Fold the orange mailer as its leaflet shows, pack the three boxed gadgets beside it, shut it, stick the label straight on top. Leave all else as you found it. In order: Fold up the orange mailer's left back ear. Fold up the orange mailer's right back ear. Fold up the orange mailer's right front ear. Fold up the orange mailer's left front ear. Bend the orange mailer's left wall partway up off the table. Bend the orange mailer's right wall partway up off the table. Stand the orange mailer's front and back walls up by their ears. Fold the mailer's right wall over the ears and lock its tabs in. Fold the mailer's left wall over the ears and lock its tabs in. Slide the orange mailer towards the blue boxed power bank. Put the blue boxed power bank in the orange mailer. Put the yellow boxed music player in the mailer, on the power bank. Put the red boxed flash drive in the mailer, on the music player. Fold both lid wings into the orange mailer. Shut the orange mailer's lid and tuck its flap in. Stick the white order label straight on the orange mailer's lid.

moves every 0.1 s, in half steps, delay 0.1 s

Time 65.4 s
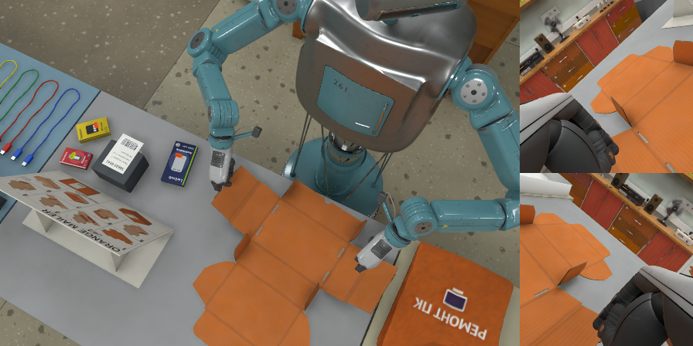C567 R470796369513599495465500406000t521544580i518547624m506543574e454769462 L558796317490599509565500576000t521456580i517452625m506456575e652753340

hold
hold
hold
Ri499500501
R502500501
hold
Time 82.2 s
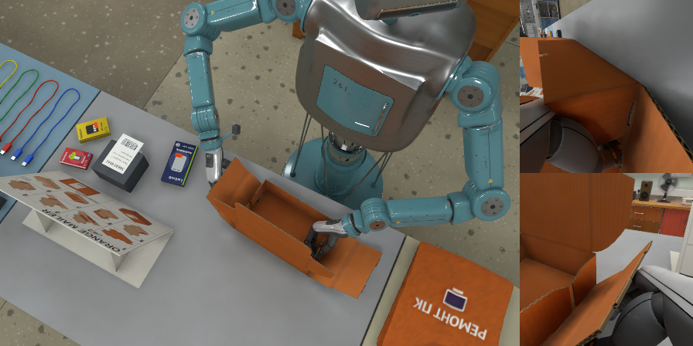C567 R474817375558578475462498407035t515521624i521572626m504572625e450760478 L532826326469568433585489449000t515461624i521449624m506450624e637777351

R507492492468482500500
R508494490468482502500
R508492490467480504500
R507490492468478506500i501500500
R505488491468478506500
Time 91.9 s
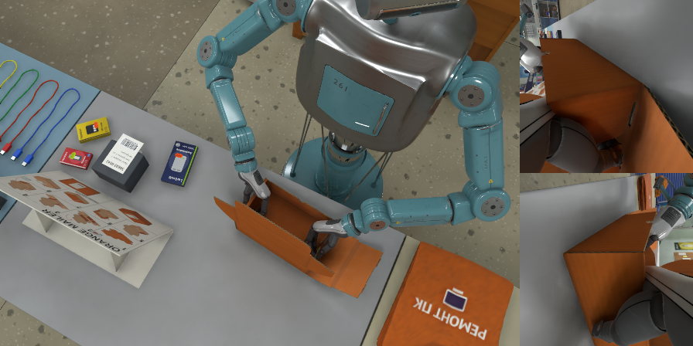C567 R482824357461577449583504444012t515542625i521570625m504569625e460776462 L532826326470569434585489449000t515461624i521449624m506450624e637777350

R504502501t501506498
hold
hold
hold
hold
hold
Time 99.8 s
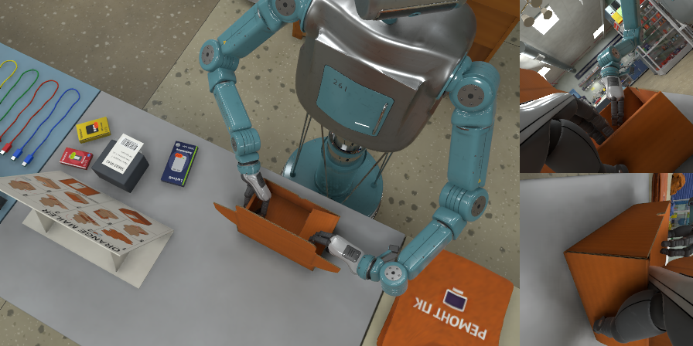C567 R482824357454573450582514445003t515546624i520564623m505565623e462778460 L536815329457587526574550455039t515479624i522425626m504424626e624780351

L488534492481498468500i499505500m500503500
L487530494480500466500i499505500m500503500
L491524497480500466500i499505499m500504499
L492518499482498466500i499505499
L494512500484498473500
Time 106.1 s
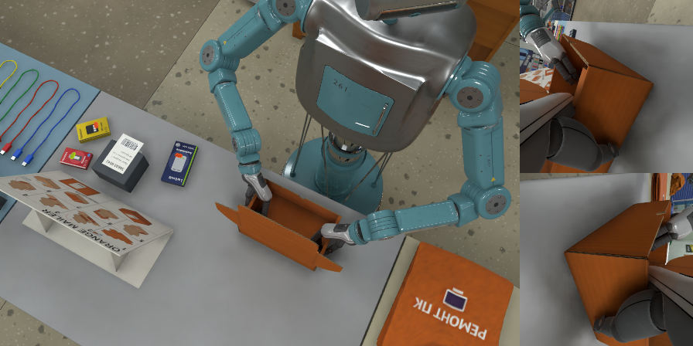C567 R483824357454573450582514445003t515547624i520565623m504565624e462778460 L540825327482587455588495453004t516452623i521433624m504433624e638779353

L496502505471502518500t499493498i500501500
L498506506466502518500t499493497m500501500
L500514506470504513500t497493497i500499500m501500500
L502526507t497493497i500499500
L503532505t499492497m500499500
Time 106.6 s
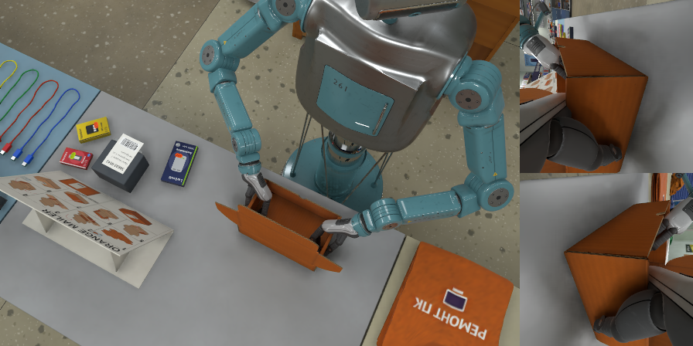C567 R483824357454573450582514445003t515547624i520565623m504565624e462778460 L539824327472574439589495454009t517457625i521433624m504434625e642782359

L503536503493502502500t499492497i500499500
L504538501t499492497i500499500
L506540500i500498500m500499500
Lt500492497
hold
hold
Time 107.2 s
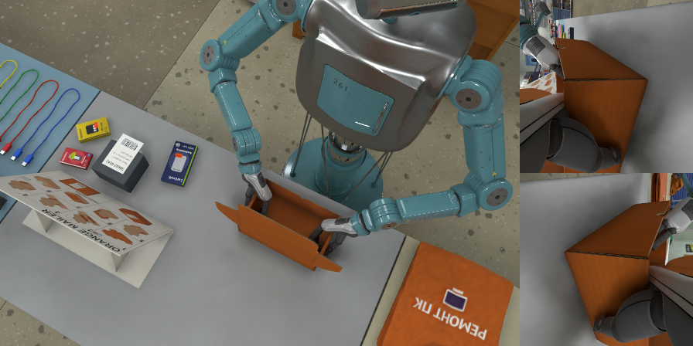C567 R483824357454573450582514445003t515547624i520565623m504565624e462778460 L539824328473575440589496454013t515459625i521431624m504432625e641782359

hold
Lt501492498
hold
hold
hold
L507538498
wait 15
Rt507532481i501484495
hold
hold
hold
hold
hold
hold
hold
hold
hold
hold
hold
hold
hold
R500508500500500500500t505529484i499487496m499493498 L503518497493502502500t501490497i500501500
R501504498497500501500t505525487i499490497m499495498 L497502495498502499500t501485495i500504500m500502500
R491502490497502501500t504522489i500492498m499496499 L483500482497504503500t502482493i499506499m500503499
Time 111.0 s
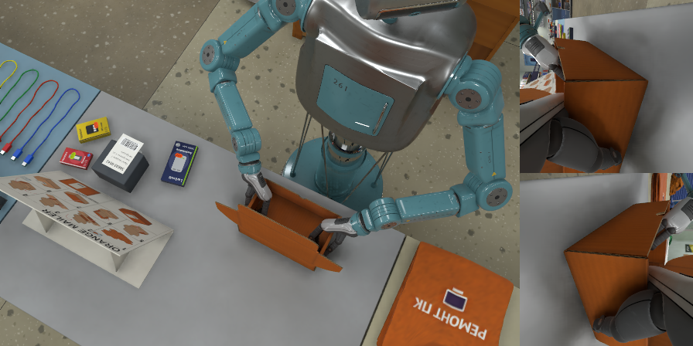C567 R483824357454573449582514444003t516547624i521565623m504565624e462778461 L539824328474577441589495454012t514459625i521431624m504432625e641782358

R480502483497504501500t504520491i500493499m500497500 L470500471496506505500
R471502473498506499500t503518492i500494499m500498500 L458500462496508505500t502483494i500504499m500502499
R468502470500508500500t503517493i499495499 L453502459497512503500
R474502472500506500500t502517493 L460502463
R482502479498504499500t502516493i500496499m500499499 L472502476499508502500
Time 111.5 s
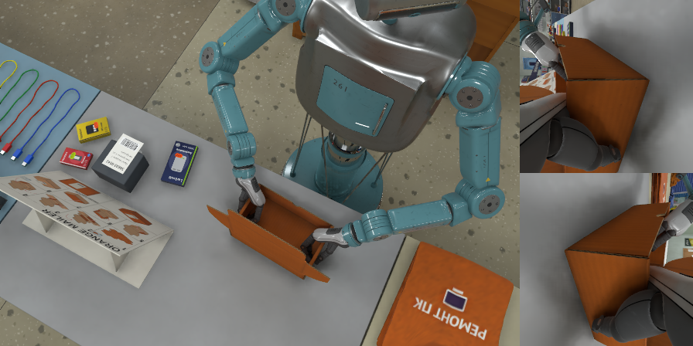C567 R476824352450572451579514440005t517546624i521565624m503566624e462777456 L530824318471576441586494450006t516456625i521435624m504434624e631779351

L485502489
R499502496
R503502497500500500500t501515494i500496499
Lt500484493
R503502499i499497499
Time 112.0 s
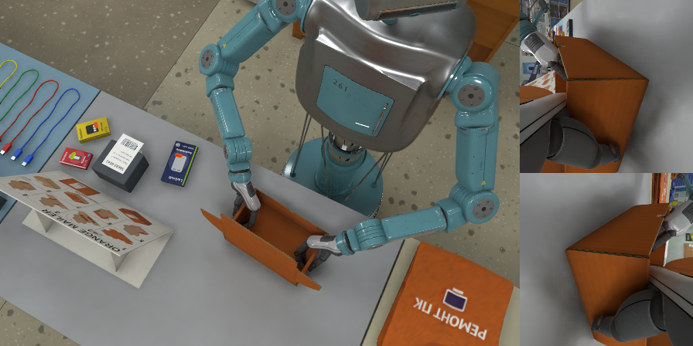C567 R474824350449572452578514439005t517546624i522566624m503566624e462777455 L528824316470575442585494448006t516456625i521435624m504434624e629779349

Rm500499500 B500499500
B498492500
B495478500
Rt501514494i500496499 B491463500
B489452500
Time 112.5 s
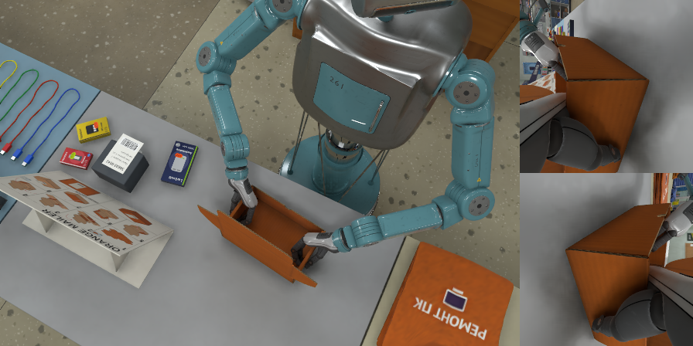C567 R468824357449572452578514439005t517546624i521566624m503566624e456777462 L522824322470576442585494448006t515456624i521435624m504434624e623778356

B488447500
B488447500
B489453500
Rt500514495 B491463500
B494477500
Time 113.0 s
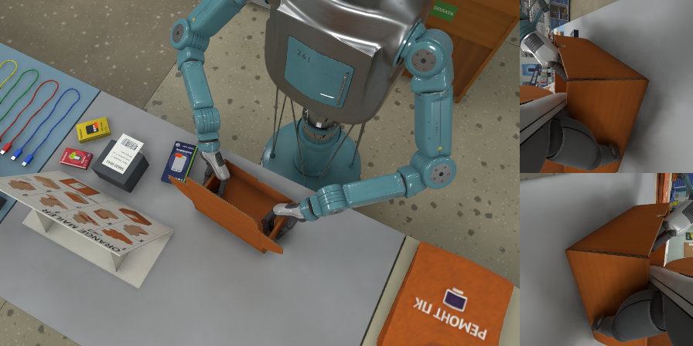C567 R448824377449572452578514439005t517546624i521566624m503566624e437777482 L502824342470575442585494448006t515456624i521435624m504434624e604778375

Rm501498500 B498492500
Rt501514494
hold
Rt500514494
hold
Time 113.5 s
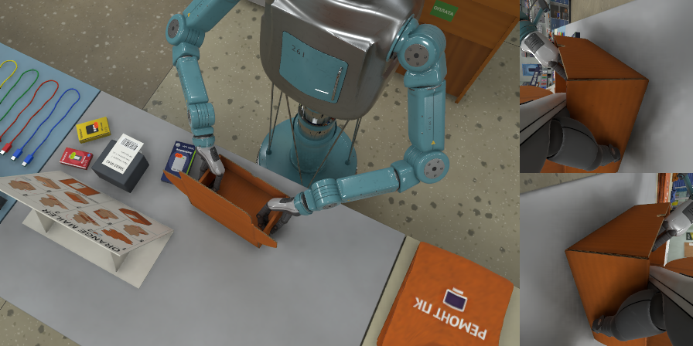C567 R447824378449572452578514439005t516546624i521566624m504566624e435777483 L501824343470576442586494449006t515456624i521435624m504434624e603779377

Rm500498499
Lm500501500
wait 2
R500498500500500500500t500510496i500497500 L500498500500500500500t500489496i500502500
Rt500503499i500499500m500499500 Lt500497499i500501500m500501500
R500498500t500499500i500501500m500501500 L497496501t500501500i500499500m500499500
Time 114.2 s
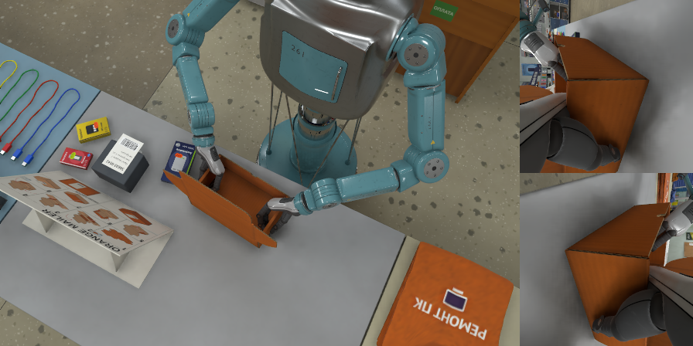C567 R447823378449572452578514439005t516546624i521567624m504566624e435777483 L501824343471576442586493449006t515455624i521435624m504434624e602779377

R500496500t500498500i500501500m500501500 L499494502t500502500i500499500m500498500
R502490501t500498500i500502500m500502500 L501484503t500502500i500498500m500497500
R503480503t500498500i500503500m500503500 L504470506t500502500i500497500m500497500
R508460507t499492499i500507500m500507500 L507446511t500509500i500493500m500493500
R513440513t499479500i500514501m500512501 L511424517t500520500i500486501m500488501
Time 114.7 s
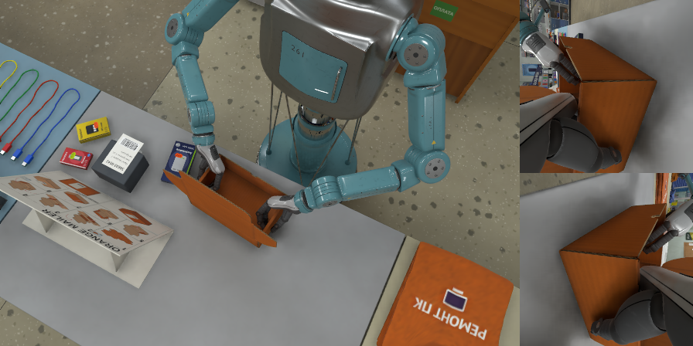C567 R448818379449572452578514439014t516541625i521570624m504570624e434776484 L501817345470576442585494448014t515460625i521431624m504430624e604777376

R516418516t499473500i500519501m500517501 L516406520503498499500t500525500i500482501m500483501
R514408520503500499500t499473500i500521501m500519501 L524402517508492496500t500522500i500484501m500485501
R494424525513492487500t499477499i500520500m500519500 L544430496522478493500i500491500m500492500
R470452532525484477500t500480500i500515500m500519500 L566470474536464487500i500498500m500499500
R449478533536480470500t500480500m500515500 L577490461544456488500i500502500m500502500
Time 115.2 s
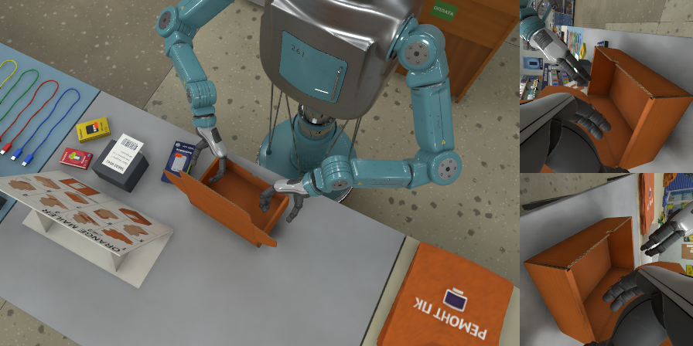C567 R448799385458580456582513444078t515506624i522600625m504597626e426766484 L512798346483585450592496461059t515487625i521412625m504413625e609770371

R438496532541478465500i500505499 L578494457546454490500i500504500m500504500
R435508531544478464500 L580494457547456493500i500505500m500504500
R435518531545478467500 L580494457547456497500i500505500m500504500
R439534530546476469500m500498500 L580496457546456501500
R444548528545478473500m500497500 L577496461541460503500
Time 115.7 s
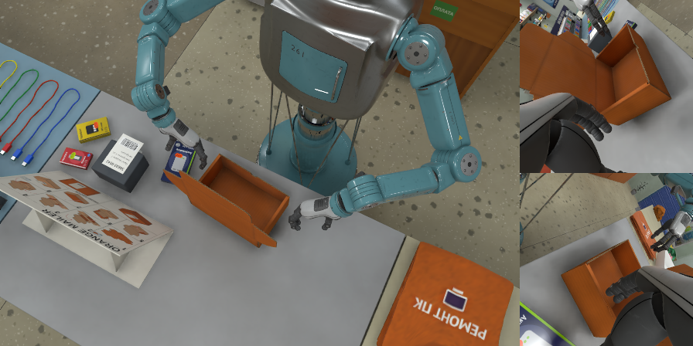C567 R435802394489598483593504464096t515492624i522605624m504606626e422757476 L532797337500599484600500497055t515488625i521418625m504418625e620763371

R464536518529486484500i499499500m500496500 L549498474527474503500
R487516506512496496500i499498501 L518498489
Ri500497501
hold
R500500500500500500500 L500502500500500500500
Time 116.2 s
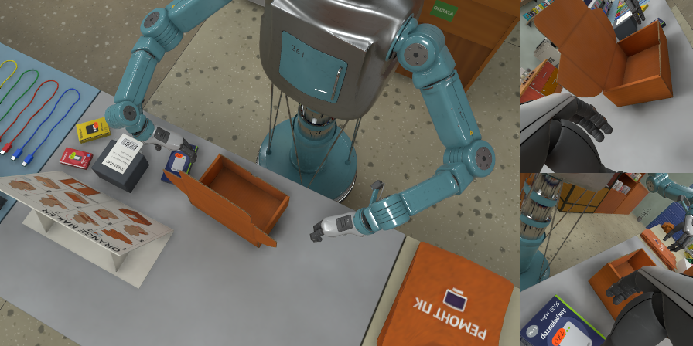C567 R429808398500600500596500473095t515492624i521602625m504602626e424757468 L540796333500600500599500512054t515488625i521419626m504419625e623761371

hold
R500516500
R501546503500504500500
R501564503
R501562503
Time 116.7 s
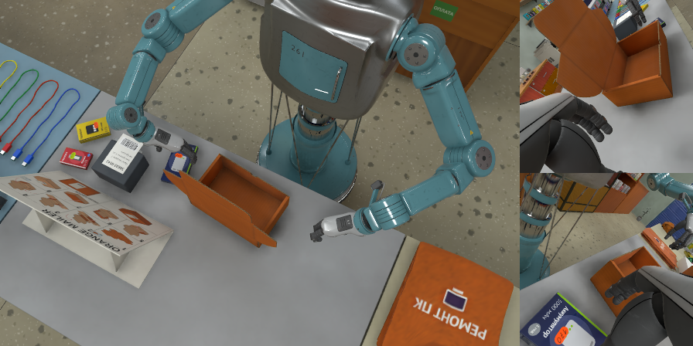C567 R429814398500600500596500471095t515492624i521602625m504602626e425760468 L540796333500600500599500513054t515488625i521419626m504419625e623761371

R502554501499502502500
R500550500
R500538500
R501520498
R500504500500500500500
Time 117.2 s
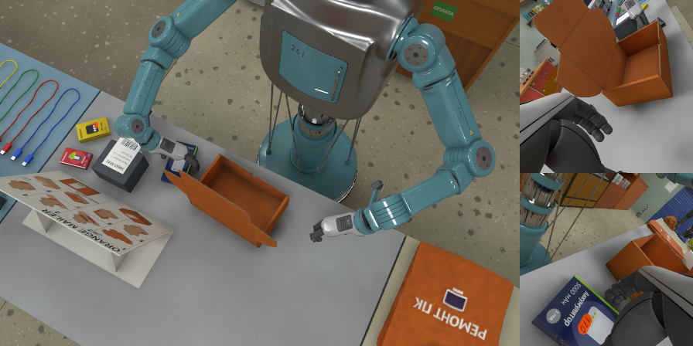C567 R429827398500600500595500470095t515492624i521602625m504602626e428763466 L540796333500600500599500512054t515488625i521419626m504419625e623761371

hold
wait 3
R497500501
hold
hold
hold
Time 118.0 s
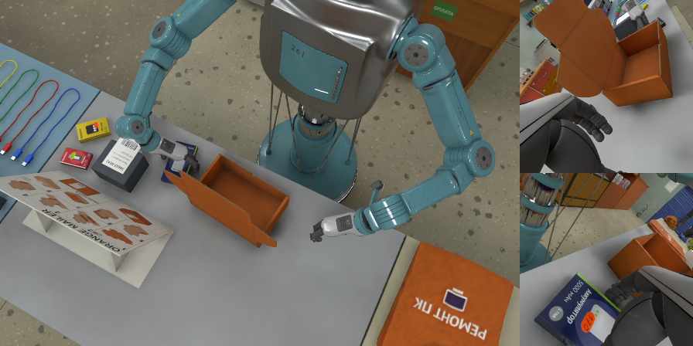C567 R429827399500600500595500470093t515493624i521601626m504601626e428763466 L540796333500600500599500512054t515488625i521419626m504419625e623761371

Rt500505500i500495500m500496500
Rt500511500i500490500m500490500
Rt500512500i500489500m500489500
Rt500511500i500490500m500489500
Ri500495500
Ri500498500m500499500
Rt500512500i500495500m500498499
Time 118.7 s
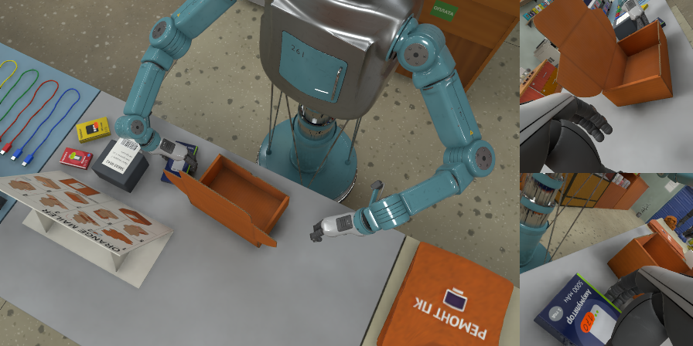C567 R429827399500600500595500470070t515506624i521590625m504591625e428763466 L540796333500600500599500512054t515488625i521419626m504419625e623761371

Rt501520499i499490500m500496499
Rt501519500
R500498500t501520499i499487500m500492500
R500492500i500486500
R500482500
R501468498
R500450500
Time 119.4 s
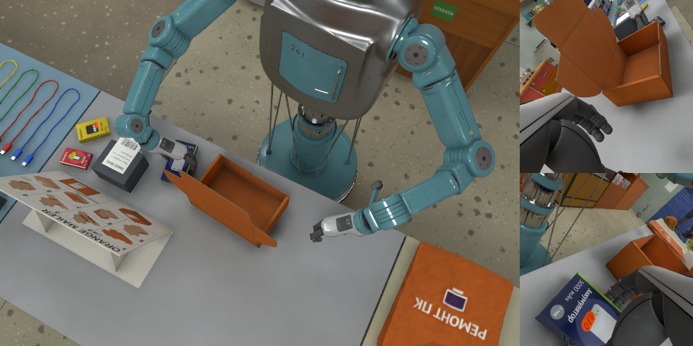C567 R429824399500600500595500470069t515506625i521589626m504590625e427762467 L540796333500600500599500512054t515488625i521419626m504419625e623762371

R500434500
R500424500
R500434500
R500466500
hold
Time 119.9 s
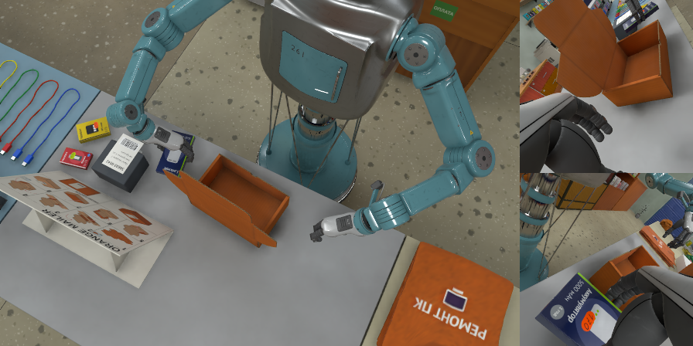C567 R429808399500600500595500470069t515506625i521589626m504590625e424758470 L540796333500600500599500512054t515488625i521419626m504419625e623761371

hold
hold
R533484496503526499500
R564470492503550497500
R573466491501560496500
